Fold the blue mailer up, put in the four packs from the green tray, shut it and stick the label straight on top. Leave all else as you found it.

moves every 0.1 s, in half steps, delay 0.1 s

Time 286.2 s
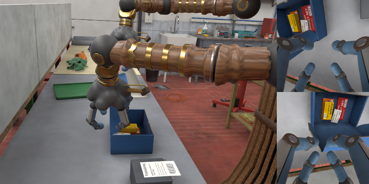C519 R486570533494596473447474420033t500474678i526500679m501526678r474500679e543500642 L485593448502589546567533434064t500542679i542500679m500458679r459500679e582525378

R485528537489494493500t500496500i505500500m499504500r496500500e517536516
R483530537491496494500i502500500e514532512
R484534533492496492500t500495500i505500500m500505500r495500500e509534504
R482536531492496492500t500498500i502500500m500503500r497500500
R481534526491496494500t500495500i506500500m500506500r494500500
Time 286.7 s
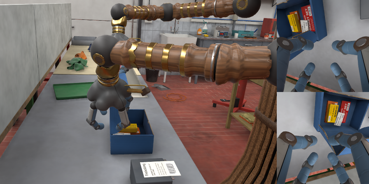C519 R481578542503593464448471420044t500468678i531500679m500532678r468500679e548509647 L485593448502589546567533434064t500542679i542500679m500458679r459500679e582524379

R482536522493496494500t500498500i503500500m500503500r497500500
R481538520493496494500t500494500i506500500m500506500r494500500
R479538518493496494500t500497500i503500500m500502500r498500500
R478540515493496494500t500494500i506500500m500506500r494500500e491526477
R477540511495496497500
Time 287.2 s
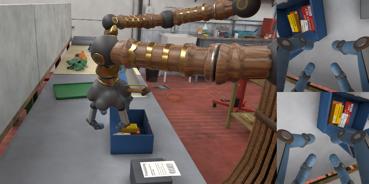C519 R475589548510590457450468420055t500462678i537500679m500537678r463500679e549519646 L485593448502589546567533434064t500542679i542500679m500458679r459500679e582524379

R486524507496498499500
R498508501
hold
hold
hold
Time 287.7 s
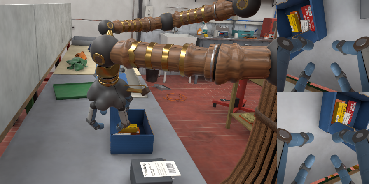C519 R473594549512589455451466420063t500459678i541500679m500542678r458500679e548523643 L485593448502589546567533434064t500542679i542500679m500458679r459500679e582524378

hold
R502496499
R503494497 L502498499
hold
hold
hold
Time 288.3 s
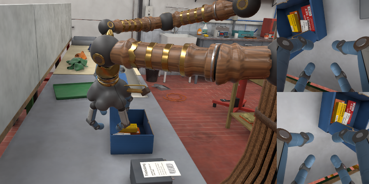C519 R473593548512589455451466420063t500459678i541500679m500542678r458500679e548522643 L485593447502589546567533434064t500542679i542500679m500458679r459500679e582524378

R507500481500502500500 L503498521500498502500
R513500462500506502500 L505498540500496502500
R521498464500512502500 L512498542500490502500
R529496476498516500500 L521498534502482500500
R530496479498516500500i501500500e508502510 L521496530502482500500
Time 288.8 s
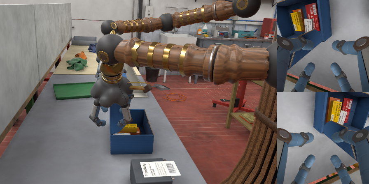C519 R476593542509589455446466423063t500459678i541500679m500542678r458500679e548524643 L486593455498589546571534438064t500542679i542501679m500458679r459500679e582525379

R524498477498512501500 L518498527502488500500
R514498479 L508498525502496500500i500499500e492500506
R507500481500498502500m500500501 L503502521501502502500
R513506489496496509500 L511506513501504511500i501499501
R525512500493498521500i502501501 L525512506501502521500i501499501
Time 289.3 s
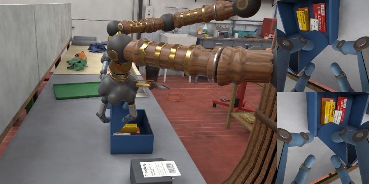C519 R480593537505588453441465427063t500459678i541499678m500542678r458500679e549524644 L489593461494588547574535443064t500542679i541501678m500458679r459500679e584526377

R536512505493500529500 L534510504501500531500
R540512504492500533500e556532547 L538512503500500535500i500499500
R538514503491500535500e559536543 L538516503499500537500
R534518504491498535500e563544538 L534518504499502537500e575544479
R530522503491498535500i500501500m501500499e569552531 L532522506502502535500e578550486
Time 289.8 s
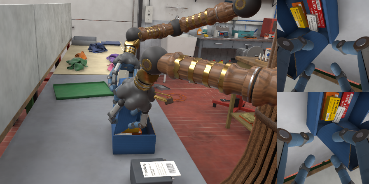C519 R488597537480582447456444430064t500459678i542500679m499542679r458500679e563532657 L497597462468582547559556442065t500542679i542500679m499458679r459500679e602536369

R530524503489498534500e574560526 L530524503504502534500i501499500e581558495
R528526503488496532500m502499499 L528526505506506534500e582562502
R526528502486494532500 L526526504506506534500m502501499e581560507
R524530502486492532500m503499500 L524528504506506534500
R522530501486492532500 L522528503506508534500
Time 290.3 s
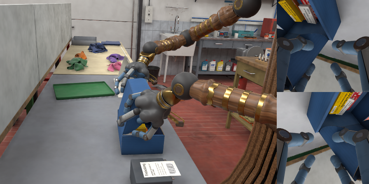C519 R494604538459566437480426436063t500459678i542500679m499542678r458500679e585548664 L503604464445566552535574443065t500542679i541500679m499457679r459500679e626551368

R516528502488490532500m503500501 L516528502504510534500
R510524502492488531500m503500501 L510524500500512533500i502499501
R503516497502482525500 L503516503492516525500m502502500
R499506489512478519500 L496506507484522515500i503499501
R496500483521476514500i501500500m504502501 L493500513478524507500m503502500
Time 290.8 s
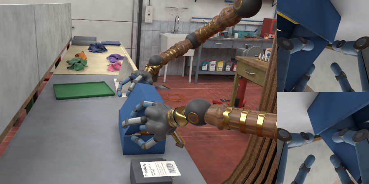C519 R497608538451549428507420441062t500459678i542500679m499540678r458500679e595552667 L506608464436550558507580440065t500542679i541500679m499457679r459500679e637555368

R498496483523478508500m504503501 L494496517476522504500
R496486499m504504501 L497494514485512502500i502499501
R495480519502500500500m505504501
R494476532494504499500m501502500 Lm500500501
R490474531495506495500i499500500m498500500
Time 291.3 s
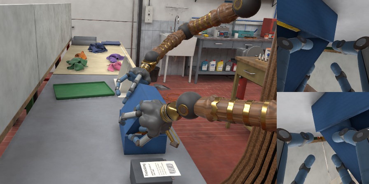C519 R495606538457554428520428434064t500459678i542500679m503542679r458500679e583537669 L504609467443556559495570429063t500542679i544500680m501459679r459500679e626544364

R478464515505510487500 L500498500i499499499
R468454496515512479500m498499500 Lm500500499
R474456479521512474500 Li499500499
R487462470521512472500i501500500 Lm500500499
R498466465521514474500 Li499500500
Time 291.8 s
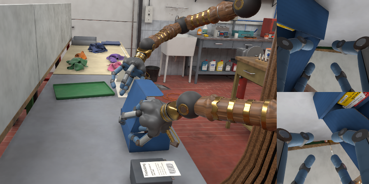C519 R489598540460566436504431427064t500459678i541499679m500542679r458500679e576528668 L504608467442556559495570429064t500542679i542500679m500459679r459500679e626544364

R506470460521514474500i502504501 Li500499501
R513476456521514474500i503506501
R516478452521514474500i505506502e416450432 Li501497501m501499500
R519482449521516472500i507507503e418454424 Li501495501m501499501
R521486448521516472500i509508504e423458419 Lm501499501
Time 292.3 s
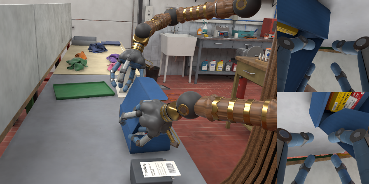C519 R491591530473586457477451416064t500459678i536494677m500542679r458500679e556516655 L504608467443556559495570429063t500542679i541503678m500459678r459500679e625543364

R524488446521514474500i510509504e428462414 Li502494501m501499501
R525488450521514474500i509509502e435464412 L501498504500500502500
R526490451521514472500i507507501 Li499496500
R525492450521514472500 Li498497499
R525494450521514474500i503504500 Li497497499m501500499
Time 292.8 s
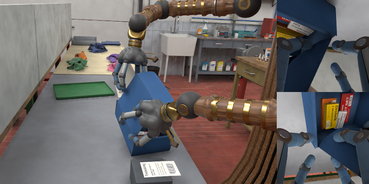C519 R497589517493597477457476413064t500459678i545503680m500542679r458500679e538506634 L504608467443556560494570429064t500542679i545499680m500458679r459500679e625543363

R525494450523514475500i502502500
R524494452523516473500i500501499 Li496499499
R527498449525516473500e464488386 Li495501499m503499500
R527504447529516472500i500502499m505494499e467488376
R527506449531516473500i500503500m506491498 Li494503498m505500500
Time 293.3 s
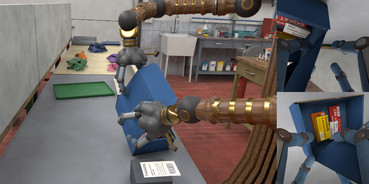C519 R503586507514599491445500417072t500459678i544500679m493550680r458500679e529504613 L503607462441553561488569429065t500542679i545496680m497457679r459500679e623535361

R522508462530512480500i500503500m507487498 Li493504498
Rm510482497 Lm507501500
R515512491i500502500m512480497 Li491506497m507500500
Rm514478496 Li490506497m508501500
Ri499501500m515476495 Li490507497
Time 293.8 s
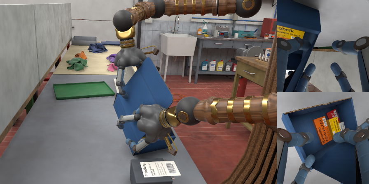C519 R504586502521598494441508420075t500459678i543501679m490553680r458500679e527504603 L503610460443556560487566426065t500542679i546495679m497457679r459500679e620531360

Rm516474494 Li489508497m508501500
Rm517472493 Li489509497m508501500
Ri498501500m519471493 Li488510497m508502500
Rm520469492 Li487510497m508502500
Ri498500500m521468491 Li487510496m508502500
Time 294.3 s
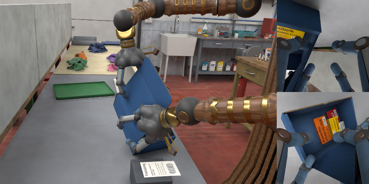C519 R504586502520598494440507420073t500459678i543501679m491551680r458500679e527503603 L503610460443556560487566426065t500542679i545497679m499457679r459500679e620531360

Rm521467489 Li486510496m508502500
Ri498501500m522466488 Li486511496
Rm523465487 Li485511495m507503499
Rm524464486 Li484511495
Ri497502499m524463485
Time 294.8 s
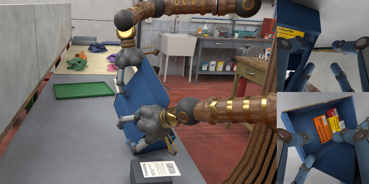C519 R504586502519598494440507420071t500459678i543500679m492549681r458500679e527503604 L503610460443556560487566426065t500542679i545498680m501457679r459500679e620531360

Rm525462484 Li483511494
Rm526462483 Li482511494m505502500
Rm526461482
Rm527461481 Li481512493m504501500
Rm527460480 Li480512493
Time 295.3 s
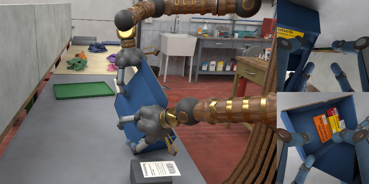C519 R504586502519598494440507420069t500459678i542500679m495547681r458500679e527503603 L503611460444557560487566426063t500542679i546498680m502459679r459500679e620530360

Rm527460479 Lm503501499
Rm527460478 L509478554i479513492m502501499
Rm525459478
Rm522460478 Li477513492m501500500
Ri500502500 Li476509492m500499500
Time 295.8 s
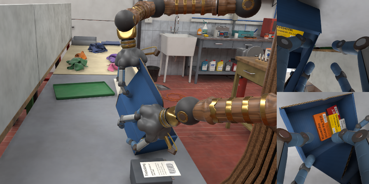C519 R504586502519598495439507421063t500459678i540500679m505541678r458500679e527503603 L503610462444556561487567427062t500542679i547502679m503460678r459500679e620532360

Li475508491m500498500
Rm518464480 Li474507491m500497500
R516510496i501503500m517464480 L508484535t500503500i475507492m499495501r497500500
R513510497515498489500m516465480 L507484529506488491500i475506491m499494501
R511510499513498491500m516465481 L505484520504490493500t500504500i477506492m499492501r495500500
R510510500511500490500i501503500m515465481 L507488514t500503500i477504492m500493500r497500500
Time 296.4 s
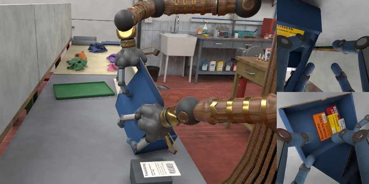C519 R504586501518598494439507421062t500459678i541500679m505540678r458500679e527503603 L503609462443555562487568428067t500544679i547504679m501457679r457500679e620531360

R507510506509500490500 L508492508502490490500t500504500i480503492m500492500r495500500
R501512511506498491500m514467481 L506494501501492496500m501493500r497500500
R499514514502498490500m512468482 L501494494498494501500t500504500i484502493m500494500r495500500
R495514519498500491500i500501500m509470483 L498494485494498507500t500503500i485499494m500499500
R494516525496500491500m506470484 L497494481494498507500t500505500i489498495m500499500r495500500
